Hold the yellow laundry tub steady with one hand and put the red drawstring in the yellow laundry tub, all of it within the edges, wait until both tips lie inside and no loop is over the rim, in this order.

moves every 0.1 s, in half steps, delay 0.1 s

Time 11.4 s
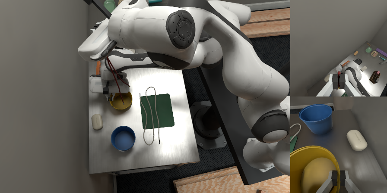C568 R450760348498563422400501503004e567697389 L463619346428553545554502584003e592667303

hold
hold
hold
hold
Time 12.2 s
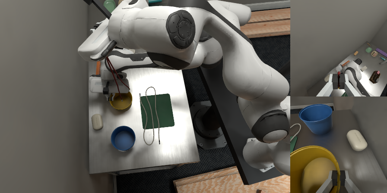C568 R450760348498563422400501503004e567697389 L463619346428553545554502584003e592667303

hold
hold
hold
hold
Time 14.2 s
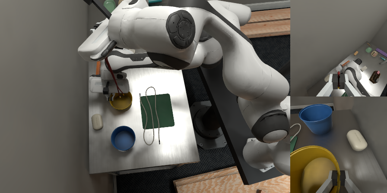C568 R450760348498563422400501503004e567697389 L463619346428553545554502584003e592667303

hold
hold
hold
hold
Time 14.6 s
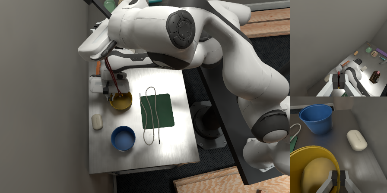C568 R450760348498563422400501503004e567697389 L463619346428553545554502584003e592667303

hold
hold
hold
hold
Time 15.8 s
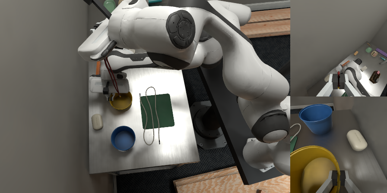C568 R450760348498563422400501503004e567697389 L463619346428553545554502584003e592667303

hold
hold
L499512498499506498500
L500526496498512494500
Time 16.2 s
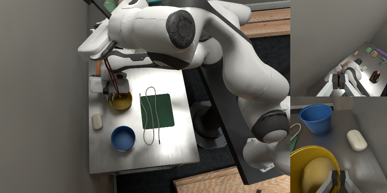C568 R450760348498563422400501503004e567697389 L463619346428553546555502584003e592667303

L497530485500508493500e516478485
L503522493500506496500e528466477
L519508511497508499500e534464478
L521504518e528470484
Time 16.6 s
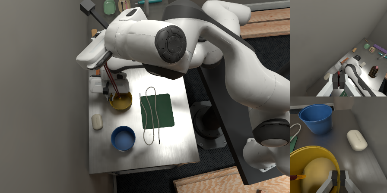C568 R450760348499563422400501502004e567697389 L464625345434556550561501579003e597660300

L513512506499504498500e522478486
L507518496499504498500e515484483
L506516498499506498500e513486482
L507526507498508497500e509490477
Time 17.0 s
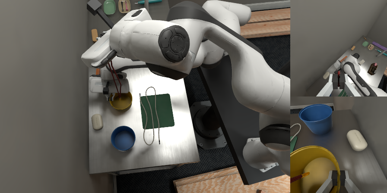C568 R450760348498563422400501503004e567697389 L466628346436558551563501577003e601656296

L504544514497510495500e502494470
L496558524496514493500e486506471
L478562533496516493500e458532486
L468566525496516493500e444546491
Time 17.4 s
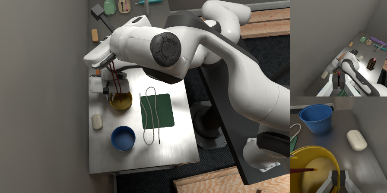C568 R450760348498563422400501503004e567697389 L466637350442562554569502572003e600656292

L474570505495514492500e456538471
L491564479496514493500e477518446
L510562467497512495500e500500426
L520564468497508495500e513492420
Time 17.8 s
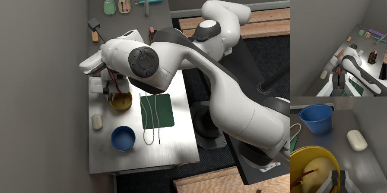C568 R450760348499563422400501502004e567697389 L462652350451567556576501565003e592664286

L524562482498506497500e515496431
L520564501e507502448
L513566513499502498500e500510462
L507568519498502497500e493512478
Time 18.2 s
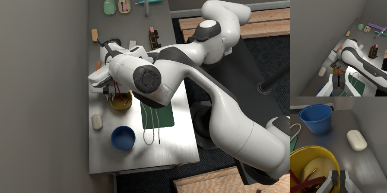C568 R450760348498563422400501503004e567697389 L467666347454568557578501562003e594663271

L502566522
L497564521499500498500
L493566514499500498500
L490568506499498498500e481524489
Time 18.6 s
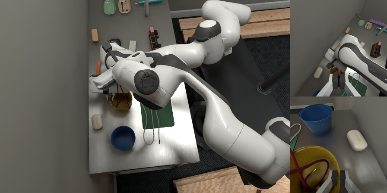C568 R450760348499563422400501502004e567697389 L467681351455570556579501562003e593665268

L486566497499496498500e480526484
L485564491503492501500
L490564488504488502500
L494564483502486503500
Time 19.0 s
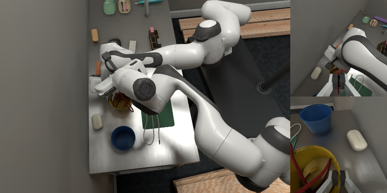C568 R450760348498563422400501503004e567697389 L464697350452569554575500567003e589670265

L495564482502486503500
L501566483503488501500
L508566483503488501500
L512564485502486503500
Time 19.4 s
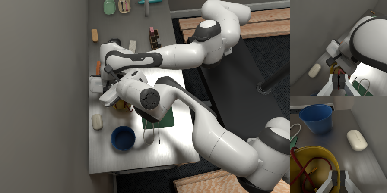C568 R450760348499563422400501503004e567697389 L464712346446568550567499574003e590670263

L514562489502486503500
L513564491502486503500
L511566491502486503500
L508566497502490503500
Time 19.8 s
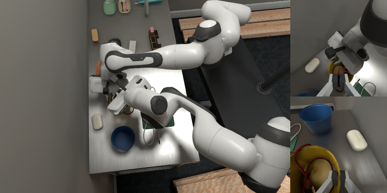C568 R450760348498563422400501503004e567697389 L466724344439565546560500580003e591668266

L504564500501494502500
L500564500
L498566501
L498564504
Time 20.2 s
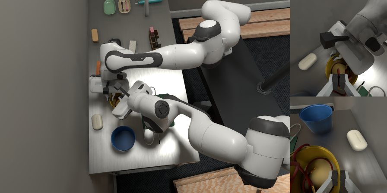C568 R450760348498563422400501503004e567697389 L467740344437564544557499582003e586671272

L495558508
L494552509
L494544506
L498534504
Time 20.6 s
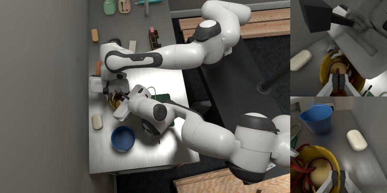C568 R450760348499563422400501503004e567697389 L466751345437564544557499582003e583675275

L498524504
L498516501
L500508500
hold
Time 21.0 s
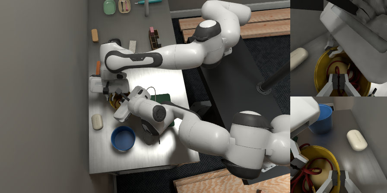C568 R450760348499563422400501503004e567697389 L466756346437564544557499582003e581678278

hold
hold
hold
hold
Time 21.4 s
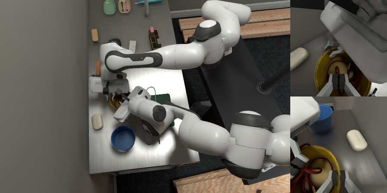C568 R450760348498563422400501503004e567697389 L466755346437564544557499582003e581678278

hold
hold
hold
hold
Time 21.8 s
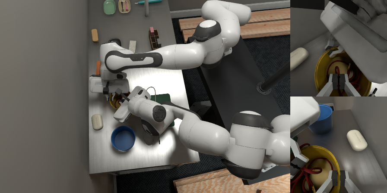C568 R450760348498563422400501503004e567697389 L466755346437564544557499582003e581678278

hold
hold
hold
hold
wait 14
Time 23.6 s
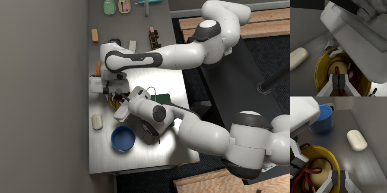C568 R450760348498563422400501503004e567697389 L466755346437564544557499582003e581678278

hold
hold
hold
hold
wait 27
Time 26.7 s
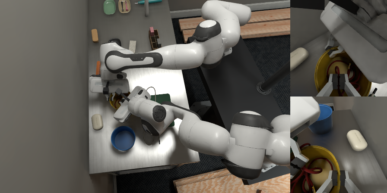C568 R450760348498563422400501503004e567697389 L466755346437564544557499582003e581678278

hold
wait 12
L501484502500506500500
L501466502500512500500
L500442500500518500500e510508430
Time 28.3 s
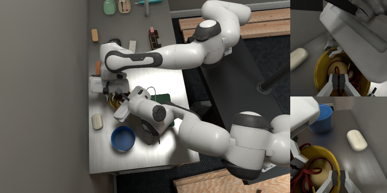C568 R450760348499563422400501503004e567697389 L466754346438564545558500581003e581678276

L500422504501524502500
L499404506503528501500
L496396505503530501500
L494392506503526501500e504530447
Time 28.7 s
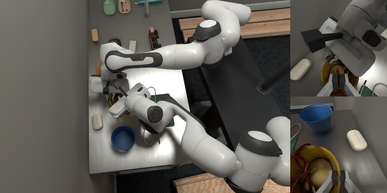C568 R450760348498563422400501503004e567697389 L466739347446564554571501570003e583681260

L494392509503520501500e502518473
L494394509503514501500e503500493
L495396508500508500500e505488504
L498398504500504500500e506480510
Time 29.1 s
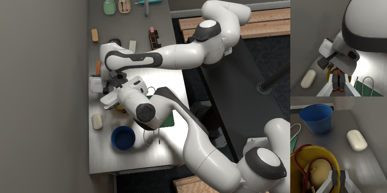C568 R450760348499563422400501502004e567697389 L465712349455563564582500557003e584683254

L499404503500504500500e509476513
L498416501
L498432501
L500452500
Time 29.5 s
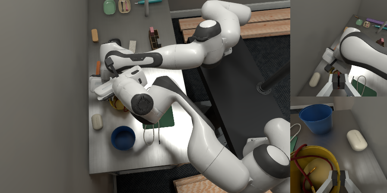C568 R450760348498563422400501503004e567697389 L464694349457563564583500556003e585680256

L501468502
L499484503
hold
hold
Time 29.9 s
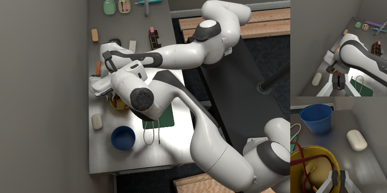C568 R450760348498563422400501503004e567697389 L464687350457563564583500556003e586678258

hold
hold
hold
hold
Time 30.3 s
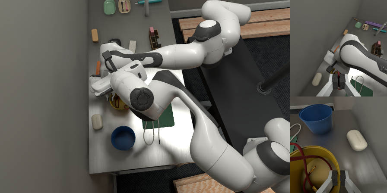C568 R450760348498563422400501503004e567697389 L464687350457563564583500556003e586678258

hold
hold
hold
hold
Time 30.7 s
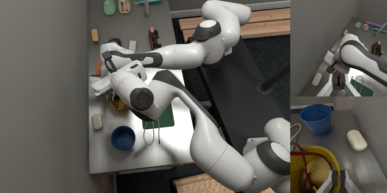C568 R450760348498563422400501503004e567697389 L464687350457563564583500556003e586678258

hold
hold
hold
hold
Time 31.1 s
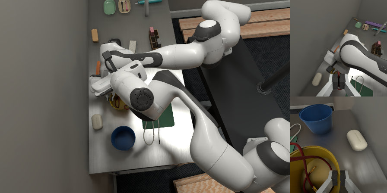C568 R450760348498563422400501503004e567697389 L464687350457563564583500556003e586678258

hold
hold
hold
hold
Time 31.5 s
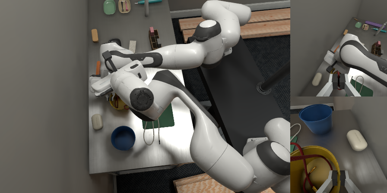C568 R450760348498563422400501503004e567697389 L464687350457563564583500556003e586678258

hold
hold
hold
hold
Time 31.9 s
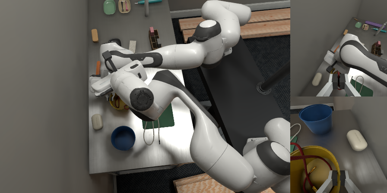C568 R450760348498563422400501503004e567697389 L464687350457563564583500556003e586678258

hold
hold
hold
hold
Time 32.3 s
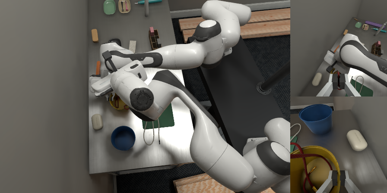C568 R450760348498563422400501503004e567697389 L464687350457563564583500556003e586678258

hold
hold
hold
hold
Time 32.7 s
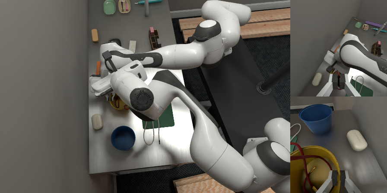C568 R450760348498563422400501503004e567697389 L464687350457563564583500556003e586678258

hold
hold
hold
hold
hold
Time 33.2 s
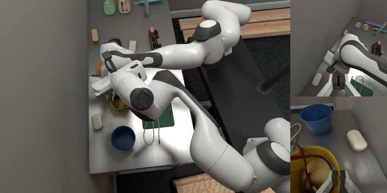C568 R450760348498563422400501503004e567697389 L464687350457563564583500556003e586678258

hold
hold
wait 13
L502486499
L503468498501500502500
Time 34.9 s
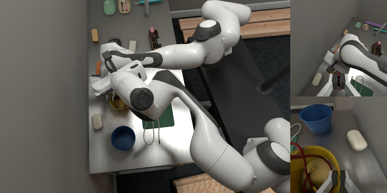C568 R450760348498563422400501503004e567697389 L464687349457563564583500556003e586677258

L503448498
L503434498503500501500
L505420497
L506418494503500501500
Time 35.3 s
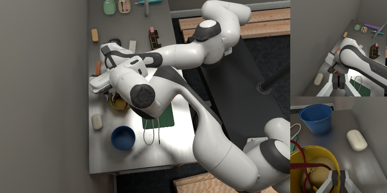C568 R450760348499563422400501503004e567697389 L465676349456562565583500556003e587675259

Re504508495 L505428497
L503442498502500503500
L502460499
L501474497
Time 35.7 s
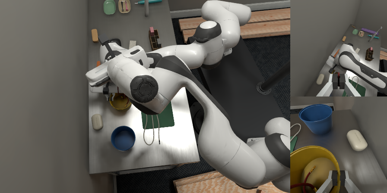C568 R450760348499563422400501502004e567698389 L466660348456560566583500556003e588672264

L500486500
hold
hold
hold
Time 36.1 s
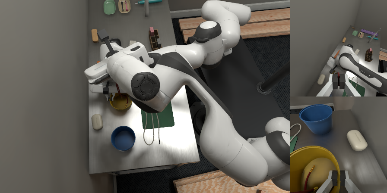C568 R450760348499563422400501502004e567698389 L466657348455560566583500556003e588671265

hold
hold
hold
hold
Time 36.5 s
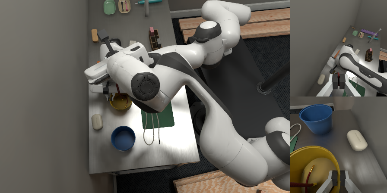C568 R450760348499563422400501502004e567698389 L466657348455560566583500556003e588671265

hold
hold
hold
hold
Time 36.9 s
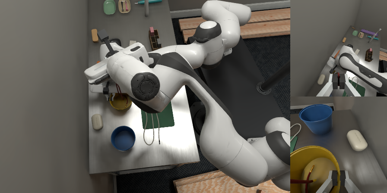C568 R450760348499563422400501502004e567698389 L466657348455560566583500556003e588671265

hold
hold
hold
hold
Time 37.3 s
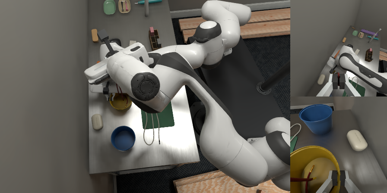C568 R450760348499563422400501502004e567698389 L466657348455560566583500556003e588671265

hold
hold
hold
hold
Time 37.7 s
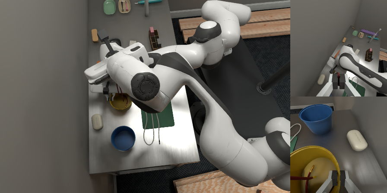C568 R450760348499563422400501502004e567698389 L466657348455560566583500556003e588671265

hold
hold
hold
hold
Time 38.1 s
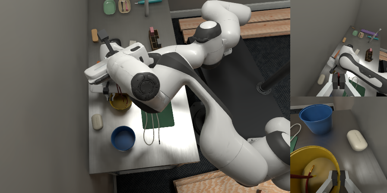C568 R450760348499563422400501502004e567698389 L466657348455560566583500556003e588671265

hold
hold
L499502503
L497510509
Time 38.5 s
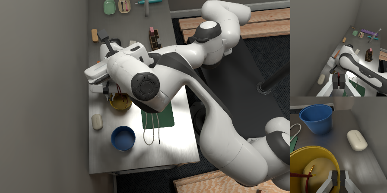C568 R450760348499563422400501502004e567698389 L466657348455560566583500556003e588671265

L495522518
L495534525499500498500
L494542528
L495546525
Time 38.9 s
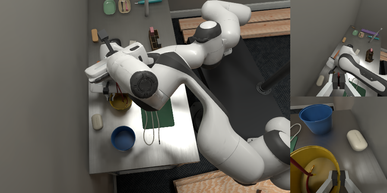C568 R450760348499563422400501502004e567698389 L465661351456560566583500556003e587673266

L494548516
L493548507499500498500
L493548507
L494546506
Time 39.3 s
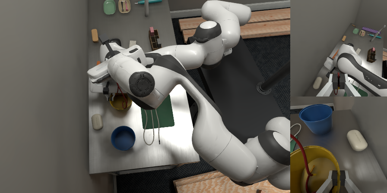C568 R450760348499563422400501502004e567698389 L464672355456561566583500556003e585675266

L497546502499500498500
L496546498
L495546496497500499500
L497548495
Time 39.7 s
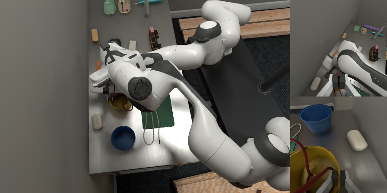C568 R450760348499563422400501502004e567698389 L463682356457562565583499556003e584677264

L498548494
L497548492
L497546492
L501546490
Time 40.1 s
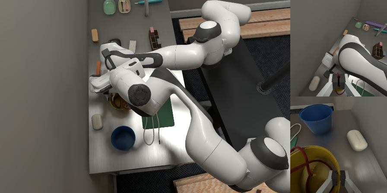C568 R450760348499563422400501502004e567698389 L462694355457563565583500556003e583681260

L501546490
L501542490
L501536490
L501526490e496516486
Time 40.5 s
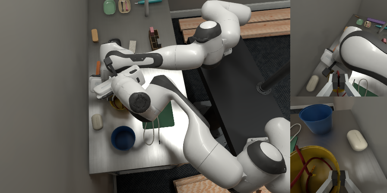C568 R450760348499563422400501502004e567698389 L462702353457563565583500556003e583683258

L500520496e495518489
L499510498
hold
L500500500
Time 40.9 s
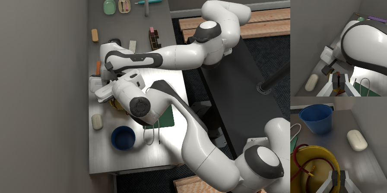C568 R450760348499563422400501502004e567698389 L462707351457563565583500556003e582685256

hold
hold
hold
hold
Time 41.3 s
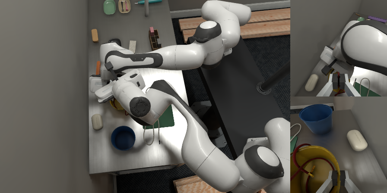C568 R450760348499563422400501502004e567698389 L462707351457563565583500556003e582685256

hold
hold
hold
hold
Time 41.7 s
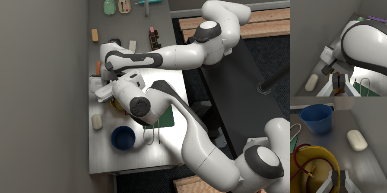C568 R450760348499563422400501502004e567698389 L462707351457563565583500556003e582685256

hold
hold
hold
hold
